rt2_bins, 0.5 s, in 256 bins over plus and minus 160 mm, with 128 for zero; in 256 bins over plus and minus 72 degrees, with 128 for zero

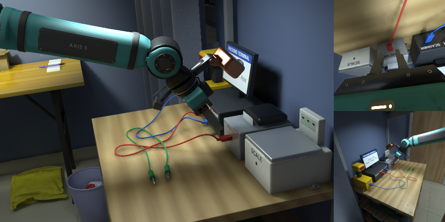R 842 -136 913, 52 -3 -85, 7 100 0, 34. Camera 500 -1044 1338, 22 90 -37, 96 -27 -9

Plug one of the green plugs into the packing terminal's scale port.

0 83 119 139 128 128 61 177
